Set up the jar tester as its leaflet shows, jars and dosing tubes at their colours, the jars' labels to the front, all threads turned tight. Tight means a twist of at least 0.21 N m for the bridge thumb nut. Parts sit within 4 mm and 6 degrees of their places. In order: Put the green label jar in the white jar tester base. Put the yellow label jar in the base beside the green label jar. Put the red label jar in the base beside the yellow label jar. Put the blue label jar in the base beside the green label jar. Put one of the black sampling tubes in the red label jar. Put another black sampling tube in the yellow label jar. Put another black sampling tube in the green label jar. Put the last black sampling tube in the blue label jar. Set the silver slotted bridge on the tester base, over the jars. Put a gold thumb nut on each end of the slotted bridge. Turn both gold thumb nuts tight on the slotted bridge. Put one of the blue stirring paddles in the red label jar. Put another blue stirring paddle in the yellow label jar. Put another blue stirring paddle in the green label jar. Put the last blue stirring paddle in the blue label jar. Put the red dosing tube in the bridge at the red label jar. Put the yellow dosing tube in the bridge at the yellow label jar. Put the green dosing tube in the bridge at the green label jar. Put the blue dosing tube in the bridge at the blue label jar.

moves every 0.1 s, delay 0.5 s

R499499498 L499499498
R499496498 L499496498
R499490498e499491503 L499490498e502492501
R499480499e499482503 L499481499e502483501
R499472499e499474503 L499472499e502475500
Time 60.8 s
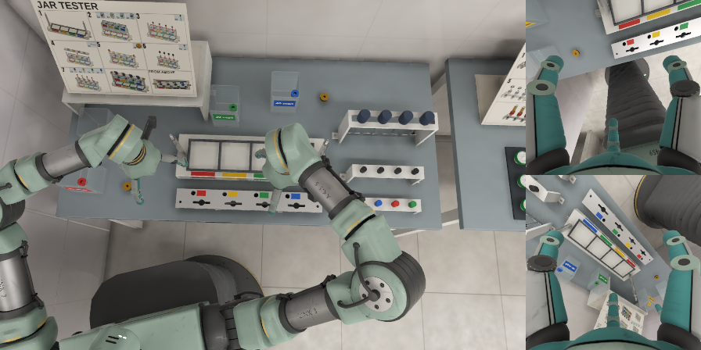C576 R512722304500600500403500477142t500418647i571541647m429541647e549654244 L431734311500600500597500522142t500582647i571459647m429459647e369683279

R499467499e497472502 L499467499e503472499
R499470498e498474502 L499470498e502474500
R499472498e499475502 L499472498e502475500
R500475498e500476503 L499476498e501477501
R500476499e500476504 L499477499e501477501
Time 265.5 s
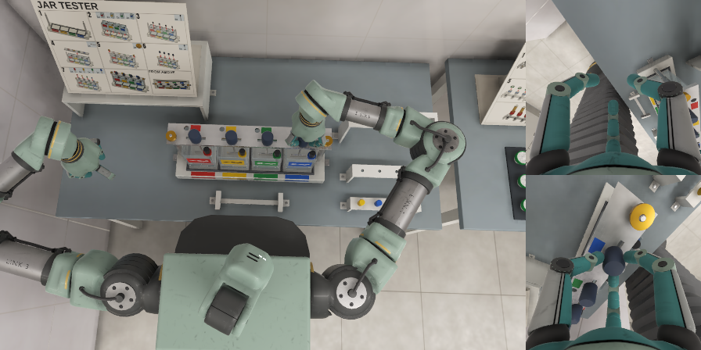C576 R531755341499600499499499400036t500475646i523513646m478513647e597693313 L392745316501600500504500600047t500531647i527484647m473484647e346693263

R568522470500484500500
R565530472500484500500
R563535473500484500500
R560540473501483499500
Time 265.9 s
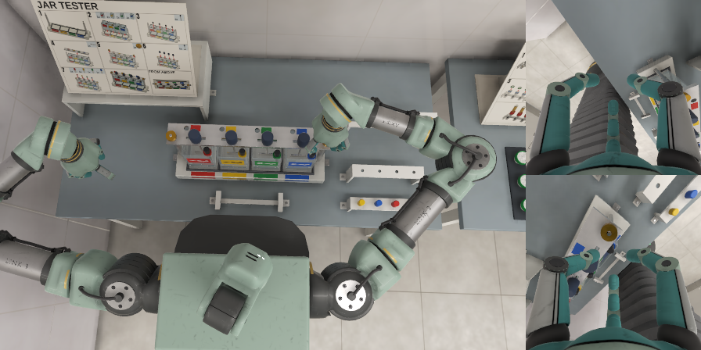C576 R549748332499600499514499401046t500469646i526515646m474516647e614690296 L392745316501600500504500600047t500531647i527484647m473484647e346693263

R557544472501483499500
R552549470501483499500
R548552470500484500500
R544553471500484500500
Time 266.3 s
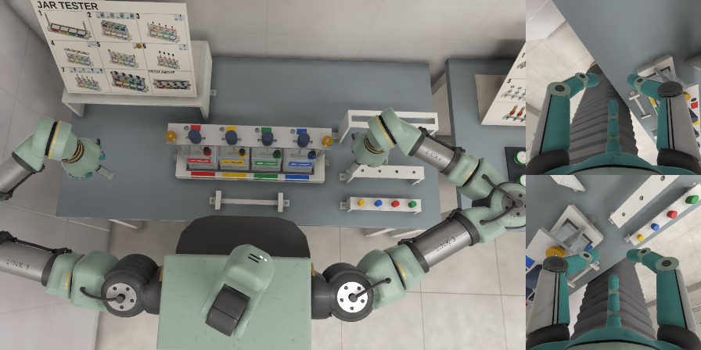C576 R571755323499600499532499405046t500469646i526515646m473516647e626694278 L393745316501600500504500600047t500531647i527484647m473484647e346693263

R539550473501485500500
R528544479501489499500
R516536487
R506530495
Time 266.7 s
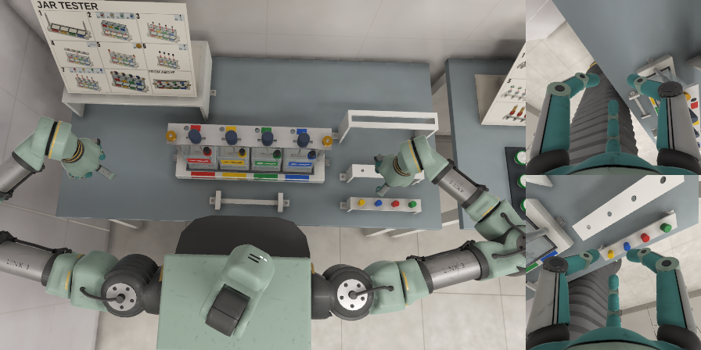C576 R594774311499600499554500416046t500469646i526515646m473516647e633701253 L393745316501600500504500600047t500531647i527484647m473484647e346693263

R501527498
R499518499
hold
hold
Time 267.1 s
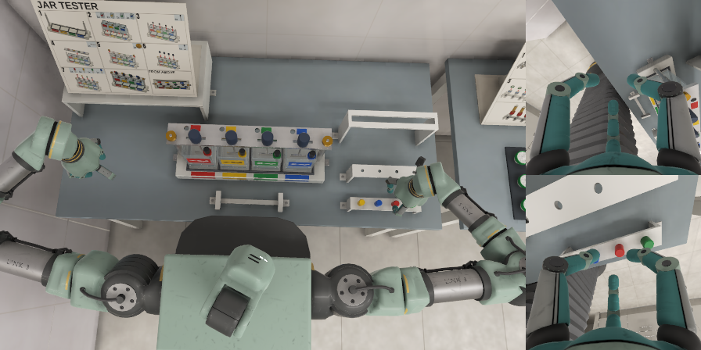C576 R607792303499600499567500426046t500469646i526515646m473516647e634703245 L393745316501600500504500600047t500531647i527484647m473484647e346693263

hold
hold
hold
hold
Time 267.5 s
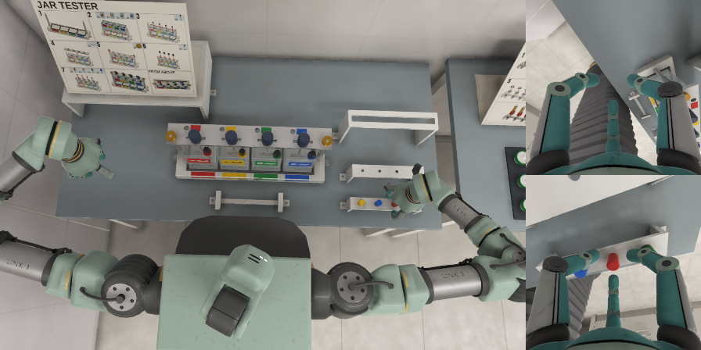C576 R608801302500600499567500426046t500469646i526515646m473516647e634705248 L393745316501600500504500600047t500531647i527484647m473484647e346693263

R499499501
R498498501
hold
hold
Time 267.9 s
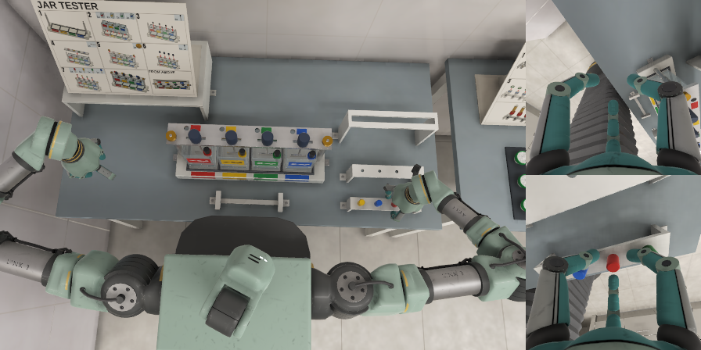C576 R608801302500600500567500426046t500469646i526515646m473516647e634705248 L393745316501600500504500600047t500531647i527484647m473484647e346693263

hold
R500499499500499500500t500504500i497498500m504497500
R501499500i496498500
Rt500504500m505497500
Rt500504500i496498500m505497500
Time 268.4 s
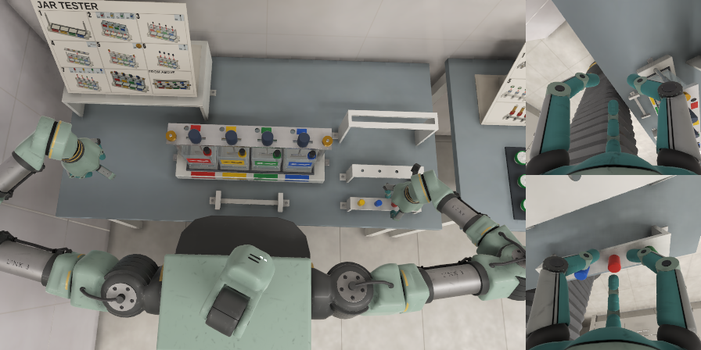C576 R608801302500600500567500426046t500469646i526515646m473516647e634705249 L393745316501600500504500600047t500531647i527484647m473484647e346693263

Rt500504500i496498500m505497500
Rt500504500i496498500m505497500
Rt500504500i496498500m505497499
Rt500504500i496498500m505497499
Rt500504500i496498500m505497500
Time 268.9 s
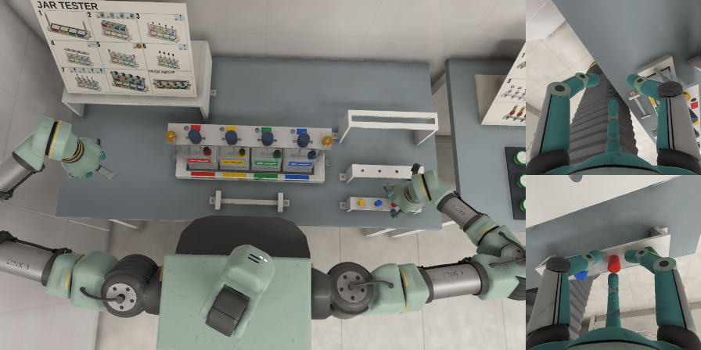C576 R608801303500600500568500426037t500473646i523513646m478513647e634705249 L393745316501600500504500600047t500531647i527484647m473484647e346693263

Rt500504500i496498500
Rt500504500i496498500m499501500
R500499499501500500500t500504500i496498500
Rt500504500i500499500
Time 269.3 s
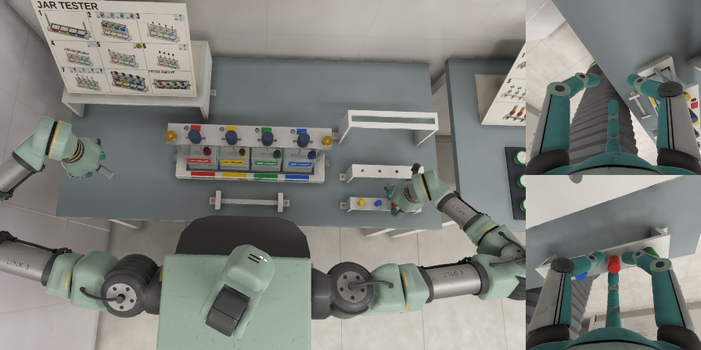C576 R608801303500600500568500426026t500478646i519511646m483510647e634705249 L393745316501600500504500600047t500531647i527484647m473484647e346693263

R499496499t500504500i501500500
R499480499t500501500i497498499m503498499
R499462499t500503498i491495496m507496497
R497445500t500503497i490494495m508495496
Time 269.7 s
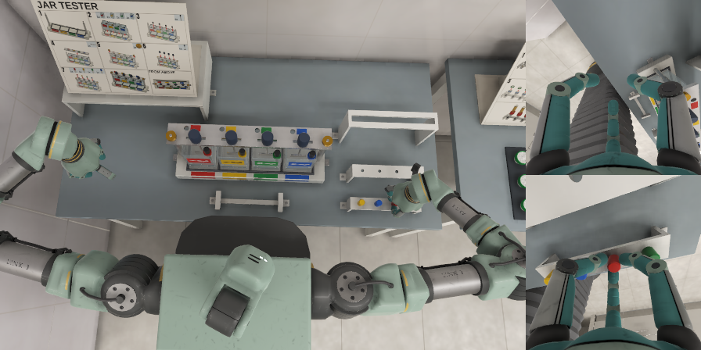C576 R608801302500600500568500426019t500483646i515509647m485508647e634705249 L393745316501600500504500600047t500531647i527484647m473484647e346693263

R490439501t500506497i489494495m509496496
R472443506t500507497i489494494m510496495
R453452511t500508496i487494493m512495494
R436462516t500509496i486493492m513494494e495493551 Le501500501
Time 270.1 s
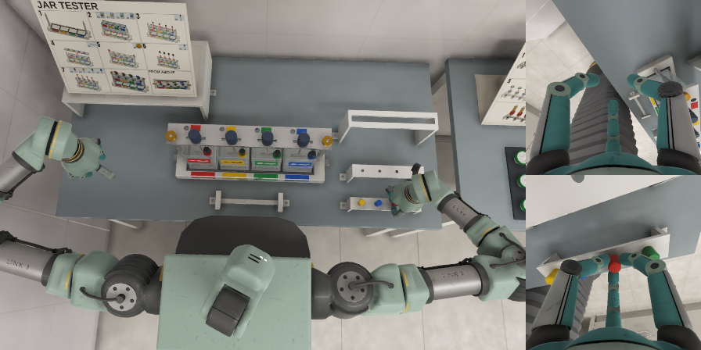C576 R608799303500600500568500426018t500485647i515509647m484509646e634704248 L393745316501600500504500600047t500531647i527484647m473484647e346693263

R429469518t500510495i484492491m515493493e490491565
R426472518t500510495i483491490m515493492e483487574
R425474517t500509496i485492492m514494493e475487579
R425473517t500506497i488494494m511496495
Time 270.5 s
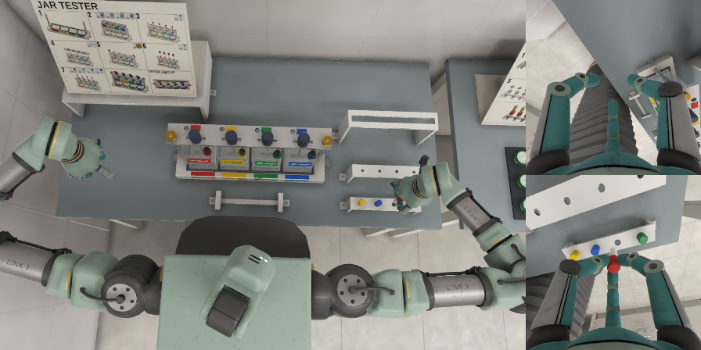C576 R604779303500600501568501426015t500485646i513507646m485508646e634701242 L393745316501600500504500600047t500531647i527484647m473484647e346693263

R425473517
R426473517t500507496i487494493
R426474518t500507497i488495494
R426475518
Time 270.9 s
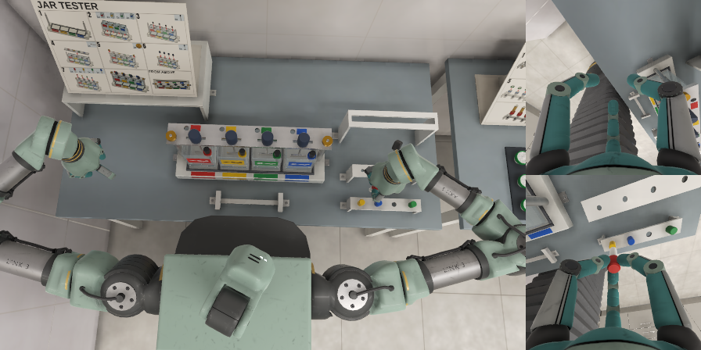C576 R580767310500600501568500426014t500486645i513507646m486508646e631699263 L393745316501600500504500600047t500531647i527484647m473484647e346693264

R425475518
R426475519
R426475520
R427476521
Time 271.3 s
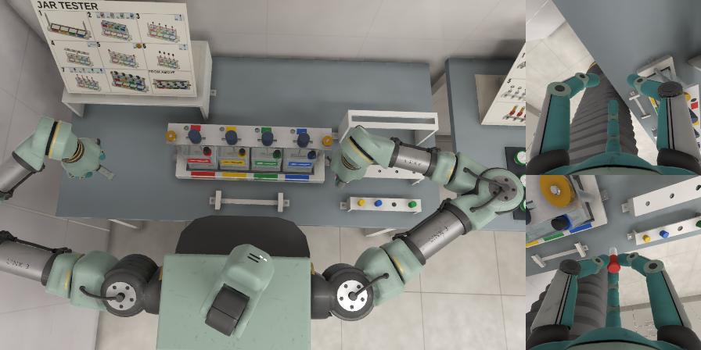C576 R552757317500600500568500426014t500486645i513507646m486508646e618693292 L393745316501600500504500600047t500531647i527484647m473484647e346693263

R427476522
R427478523
R427478523t500508496i486494492m513496494
R427480524t500509496i484493491m514495493
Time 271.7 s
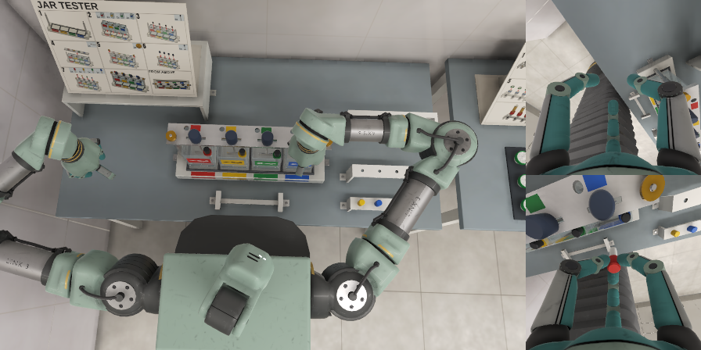C576 R522747325500600500568500426014t500486646i513507646m486508646e588687318 L392745316501600500504500600047t500531647i527484647m473484647e346693263

R428481525t500510495i483492490m516494492
R428482526
R429484526
R433493524
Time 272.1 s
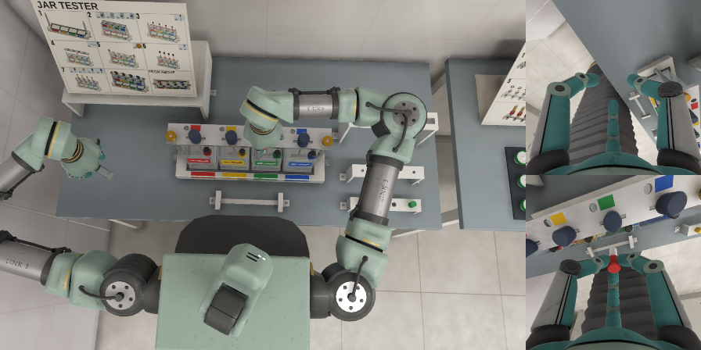C576 R494739334500600500568499426014t500486646i513507646m486508646e560681327 L392745316501600500504500600047t500531647i527484647m473484647e346693263

R441506522
R457520516
R474530511
R489536506
